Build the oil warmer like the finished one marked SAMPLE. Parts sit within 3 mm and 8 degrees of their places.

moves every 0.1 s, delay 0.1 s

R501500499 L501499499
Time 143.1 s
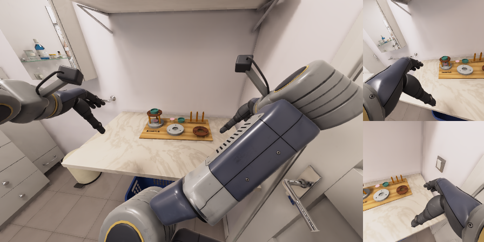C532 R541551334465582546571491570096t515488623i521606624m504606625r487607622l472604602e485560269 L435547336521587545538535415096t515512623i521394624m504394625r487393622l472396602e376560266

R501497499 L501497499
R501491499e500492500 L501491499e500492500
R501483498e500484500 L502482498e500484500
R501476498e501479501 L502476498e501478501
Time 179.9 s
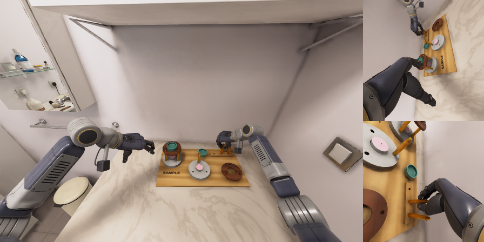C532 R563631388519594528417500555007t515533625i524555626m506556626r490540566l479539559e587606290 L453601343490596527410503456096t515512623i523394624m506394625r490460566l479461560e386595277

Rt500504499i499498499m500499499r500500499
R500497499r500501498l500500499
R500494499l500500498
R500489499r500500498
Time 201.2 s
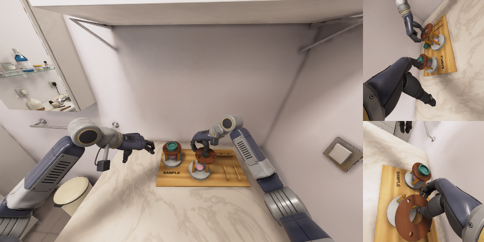C532 R520616364498600501417498555028t515525625i524568625m506567625r490541563l478539557e579605295 L453601343490596527410503456096t515512623i523394624m506394625r490460566l479461560e387595277

R492504499
hold
hold
hold
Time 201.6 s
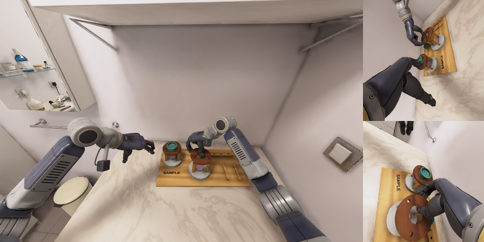C532 R516617365498600501417498555028t515525625i524568625m506567625r490541563l478539557e576606296 L453601343490596527410503456096t515512623i523394624m506394625r490460566l479461560e387595277

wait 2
R500501499500499499500
R500502499
R500503499499499498500
R500504499499499498500
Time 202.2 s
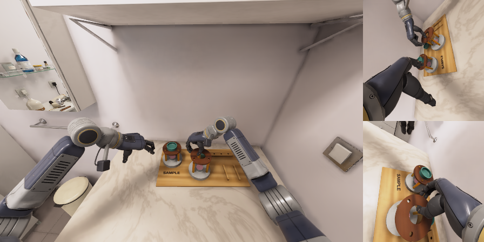C532 R516618365499600501416499555028t515525625i524568625m506567625r490541563l478539557e576605296 L453601343490596527410503456096t515512623i523394624m506394625r490460566l479461560e387595277

R500503499
R500502499
hold
hold
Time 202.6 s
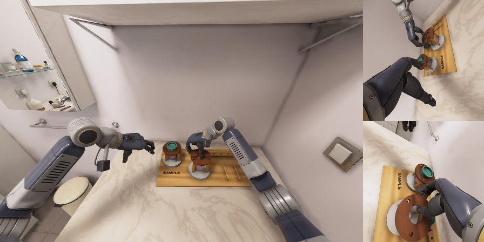C532 R516620365501600500416501554028t515525625i524568625m506567625r490541563l478539557e575605296 L453601343490596527410503456096t515512623i523394624m506394625r490460566l479461560e387595277

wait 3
R501500498
hold
R501502499
R501503499
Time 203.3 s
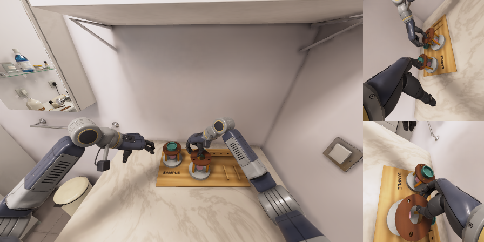C532 R516620365500600500416500554028t515525625i524568625m506567625r490541563l478539557e575606296 L453601343490596527410503456096t515512623i523394624m506394625r490460566l479461560e387595277

R501505499
R500506499
R500506498500500499500
R500504498
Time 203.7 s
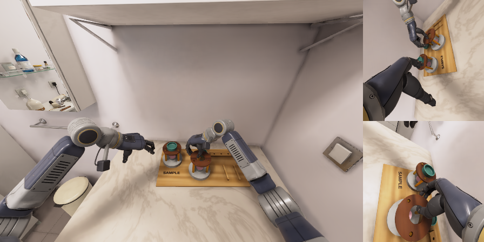C532 R516622365501600500416501554028t515525625i524568625m506567625r490541563l478539557e575607296 L453601343490596527410503456096t515512623i523394624m506394625r490460566l479461560e387595277

R501502499
hold
hold
hold
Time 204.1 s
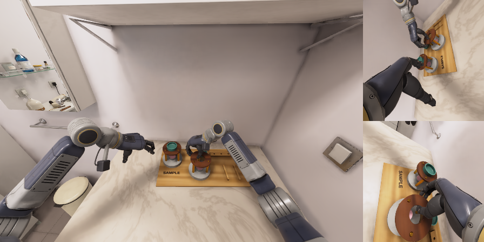C532 R516623365501600500416501554028t515525625i524568625m506567625r490541563l478539557e575607295 L453601343490596527410503456096t515512623i523394624m506394625r490460566l479461560e387595277

hold
Rt500502500m500499500
Rt500501500m500499500
Rt500498500i500502500m500502500
Rt500497500i500503500m500503500
Rt500496500i500505500m500504500
Rt500495500i500506500m500506500r500500501l500500501
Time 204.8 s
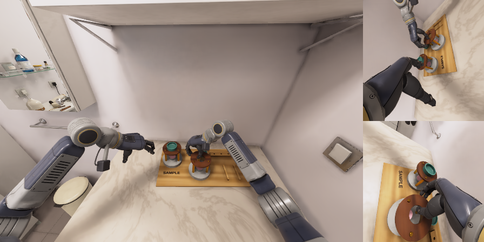C532 R516623365501600500416501554032t515522625i524570625m506570625r490541563l478539557e575607295 L453601343490596527410503456096t515512623i523394624m506394625r490460566l479461560e387595277

Ri500504500m500505500r500500502
Rl500500502
Rr500500502
Rl501500501
R500497498e503497502
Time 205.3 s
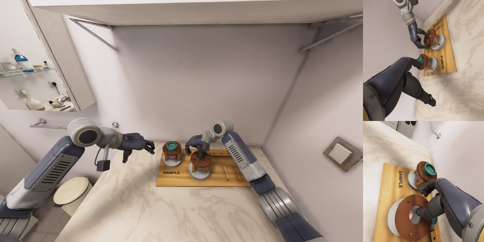C532 R516623365501600500416501554042t515518625i524575625m506575626r490541565l478539559e575607295 L453601343490596527410503456096t515512623i523394624m506394625r490460566l479461560e387595277

R500494498
R503490503501501500500
R507486509502503499500
R514488518504506496500t500492500i500508500m500508500
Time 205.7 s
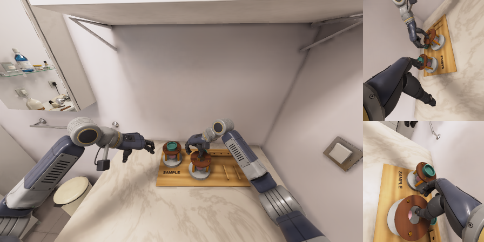C532 R516621365501600500416501554042t515518625i524575625m506575626r490541566l479539559e576605296 L453600343490596527410503456096t515512623i523394624m506394625r490460566l479461560e387594277

R521493529506509494500t500488500i500513500m500513500
R524500535508511493500
R525506535509512492500
R521517529510512492500
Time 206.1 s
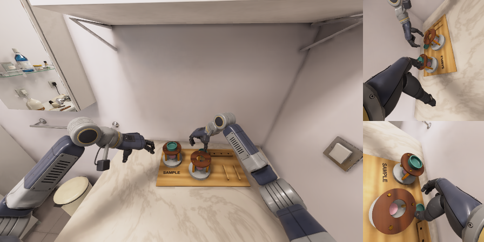C532 R524618377510599507424503565063t515508625i524586625m506586626r490541566l479539559e576600299 L453600343490596527410503456096t515512623i523394624m506394625r490460566l479461560e387594277

R514530521510512492500
R509538513509511493500
R505538507507509494500e498516490
R503530503505506496500
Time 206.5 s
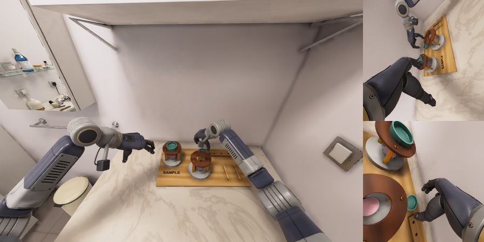C532 R532629388523596517436501577067t515506625i524588625m506588626r490541566l479539559e575604297 L453600343490596527410503456096t515512623i523394624m506394625r490460566l479461560e387594277

R502517500
R501508499
hold
hold
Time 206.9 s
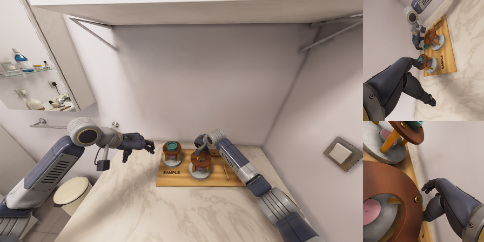C532 R533638389527594520441500581067t515506625i524588625m506588626r490541566l479539559e575608295 L453600343490596527410503456096t515512623i523394624m506394625r490460566l479461560e387594277

hold
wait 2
R500501499
R500504498
R501509498500501500500
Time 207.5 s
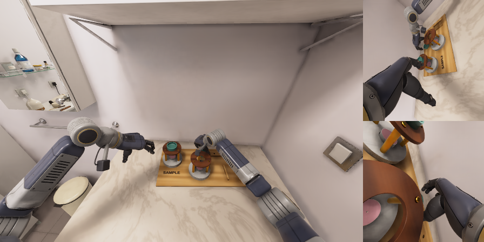C532 R532639389527594520441500580067t515506625i524588625m506588626r490541566l479539559e575608295 L453600343490596527410503456096t515512623i523394624m506394625r490460566l479461560e387595277

R501511499
R500509499
R500505499
hold
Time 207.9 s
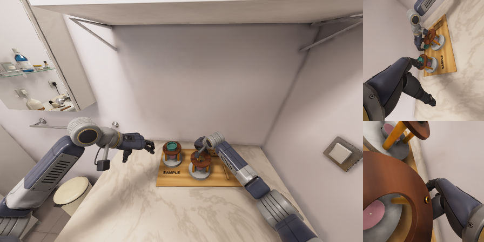C532 R532643389528594520441500581067t515506625i524588625m506588626r490541566l479539559e574610294 L453600343490596527410503456096t515512623i523394624m506394625r490460566l479461560e387594277

hold
Rt500503500i500496500m500496500
R501500499t500504500i500495500m500495500
Ri500495500m500495500
Rt500503500i500495500m500495500
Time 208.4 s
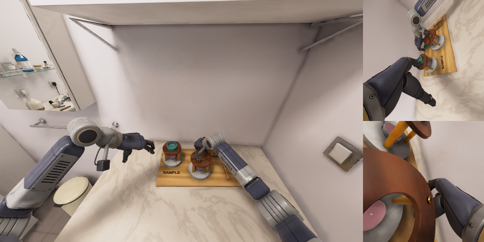C532 R533644389528594520441500581062t515508625i524585625m506585626r490541566l479539559e574610294 L453600343490596527410503456096t515512623i523394624m506394625r490460566l479461560e387594277

Rt500503500i500495500m500495500
Rt500503500i500495500m500495500
Rt500499500i500495500m500494500
Rt500502500i500499500m500499500
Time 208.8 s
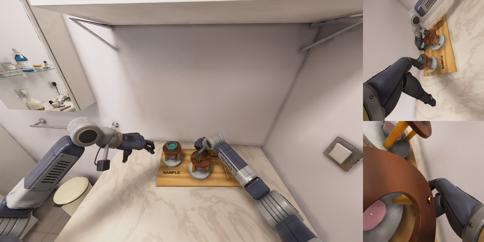C532 R533644389528594520441500581054t515510625i524579625m506579626r490541566l479539559e574610294 L453600343490596527410503456096t515512623i523394624m506394625r490460566l479461560e387594277

R500498498t500507500i500499500m500499499r500500498l500500498
R500495498r500500497
R501491499i500498499m500497499l500500497
R500480498i499497499r500500497
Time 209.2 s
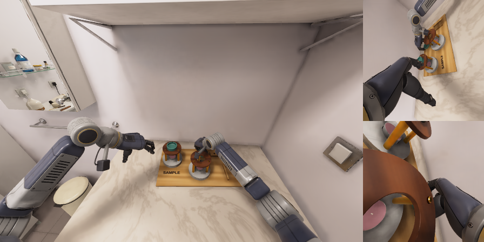C532 R532643389528594520441500581053t515511625i524579626m506580625r490541564l479539558e574610294 L453600343490596527410503456096t515512623i523394624m506394625r490460566l479461560e387594277

R499468495r500500497l501501498
R499458493l501501498
R499453491e505482510
R497454487i500497500r500501498l500500498e505482509
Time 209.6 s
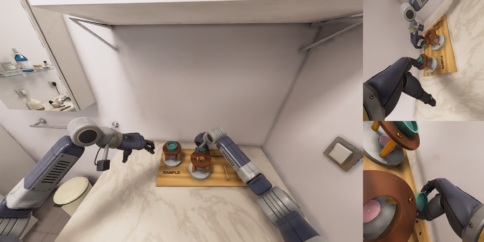C532 R532631388527594520441500581053t515511625i523579625m506579625r490541561l479540555e575606296 L453600343490596527410503456096t515512623i523394624m506394625r490460566l479461560e387594277

R495460482e504486506
R493473472
R490486462
R488495455
